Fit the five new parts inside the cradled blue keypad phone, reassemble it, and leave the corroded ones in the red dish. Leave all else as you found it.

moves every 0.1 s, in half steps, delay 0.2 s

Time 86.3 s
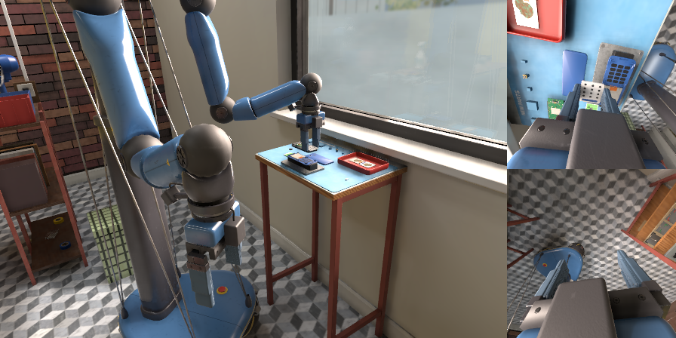C523 R484601362500600500463500407094e438566424 L545613541500600501415500447040e469572550

L485510466
L494504484
hold
hold
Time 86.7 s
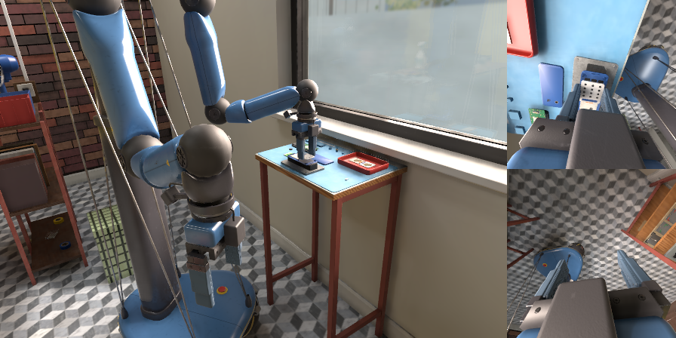C523 R484601362500600500463500407094e438566424 L543615534500600500415500447040e466572550

hold
L500506500
L500512500
L500512500
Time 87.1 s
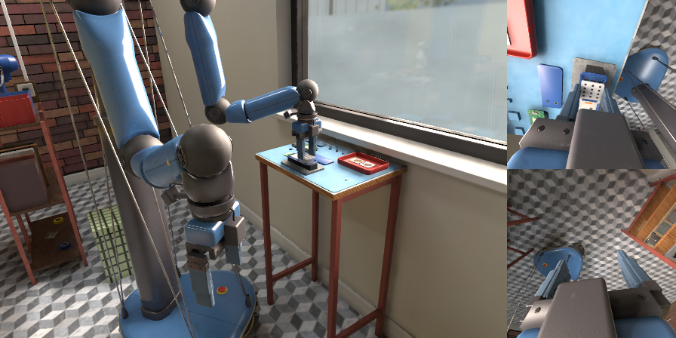C523 R484601362500600500463500407094e438566424 L543616534500600500415500447040e466572550

L500510500
L498508499
L498506499
L499504502
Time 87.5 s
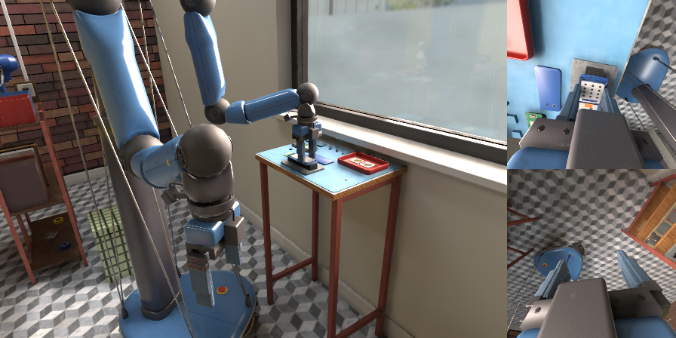C523 R484601362500600500463500407094e438566424 L543618534500600500415500447040e465572550

hold
hold
L500502500
L500502500500500500510
L500502500500500500508
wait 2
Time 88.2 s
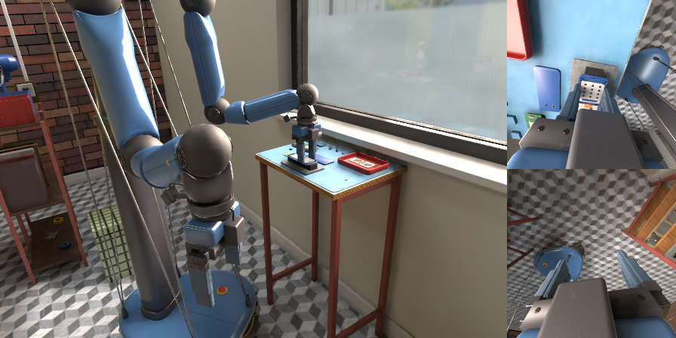C523 R483601362500600500463500407094e438566424 L543618534500600500415500447040e465572550

hold
hold
hold
hold
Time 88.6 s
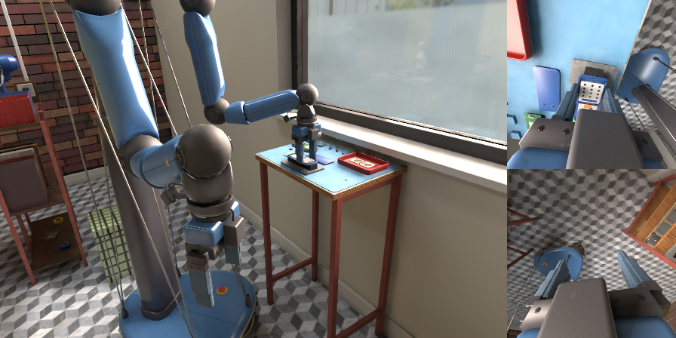C523 R483601362500600500463500407094e438566424 L543619534500600500415500447048e465572550

L499488502
L501476502500500500505
L502470507
L501470517
L503480538
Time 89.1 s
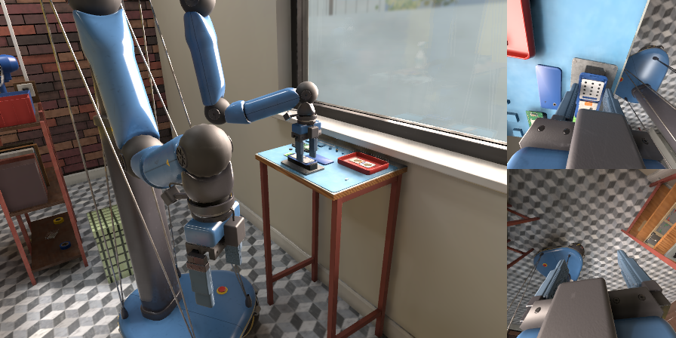C523 R484601362500600500463500407094e438566424 L543614535500600500415500447048e466572550

L505492562
L505500581
L506504593
L509508596
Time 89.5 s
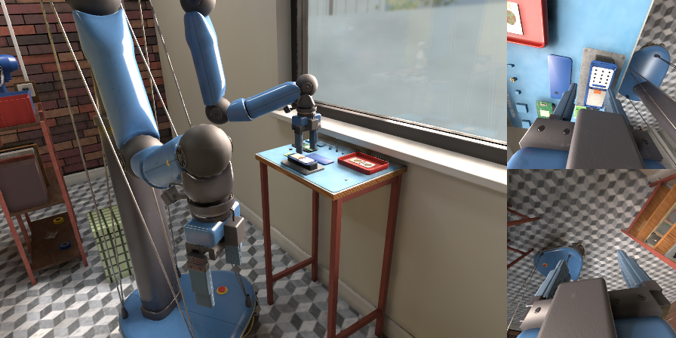C523 R484601362500600500463500407094e438566424 L544612545500600500415500447053e466572551

L509512598
L507518598
L507524596
L509524590
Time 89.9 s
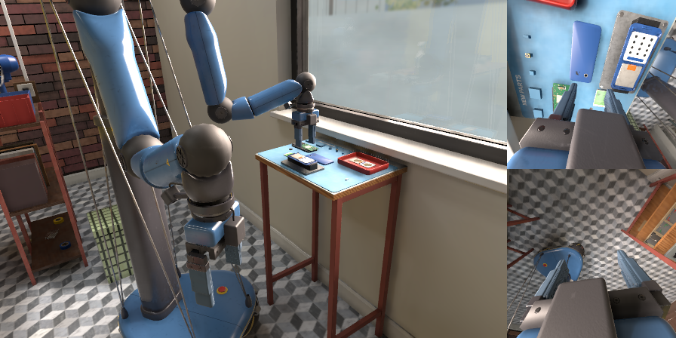C523 R484601362500600500463500407094e438566424 L546615570500600499415499447053e469572553

L507522581
L505516560
L502510536
L502502515
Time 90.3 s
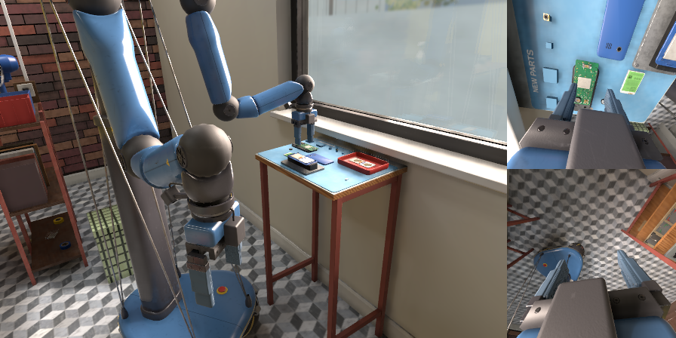C523 R484601362500600500463500407094e438566424 L547619586500600499415499447053e474571557

hold
L500500500
hold
hold
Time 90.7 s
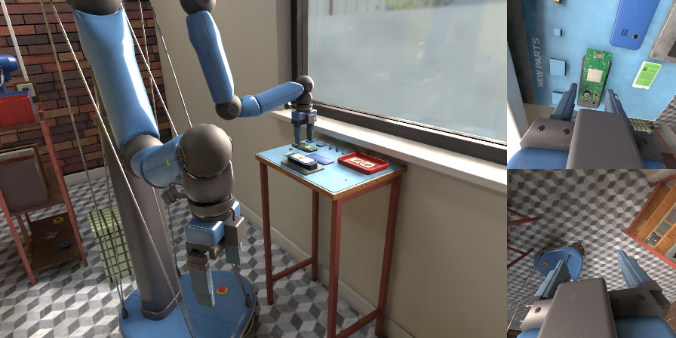C523 R484601362500600500463500407094e438566424 L547620589500600500415500447053e474571558

hold
hold
L498510499
L498520499500500500496
L498518499
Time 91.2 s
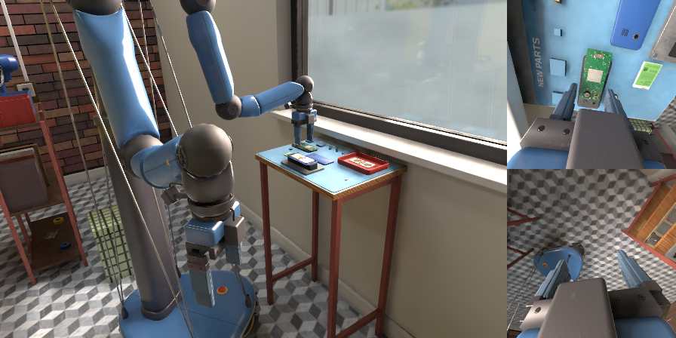C523 R484601362500600500463500407094e438566424 L547622589500600500415500447053e474571558

L500510500
L500506500500500500496
L500502500500500500496
L500498500500500500496
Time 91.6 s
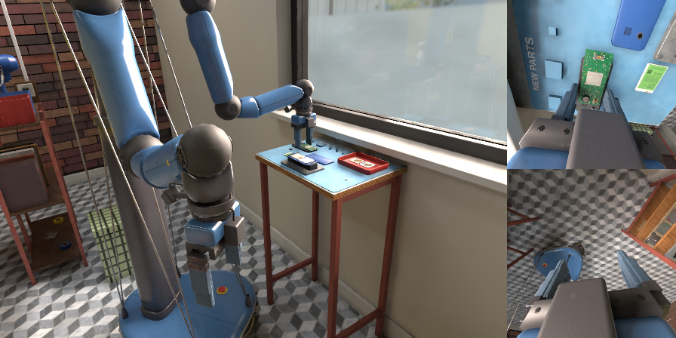C523 R484601362500600500463500407094e438566424 L547624589500600500415500447045e474571558

L500498500500500500496
L500498500500500500496
hold
L500500500500500500496
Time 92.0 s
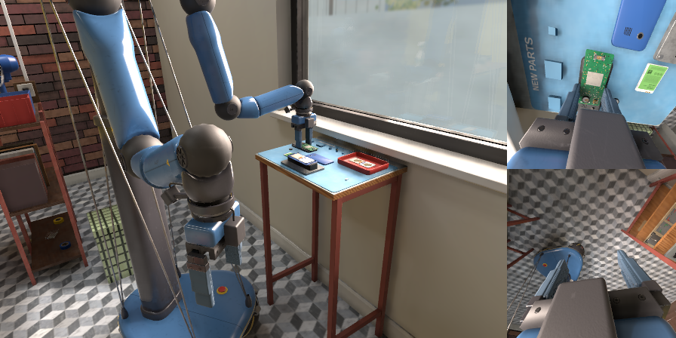C523 R484601362500600500463500407094e438566424 L547624589499600500415500447041e474571558

hold
L500500500501500498505
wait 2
L500486500
L501472498
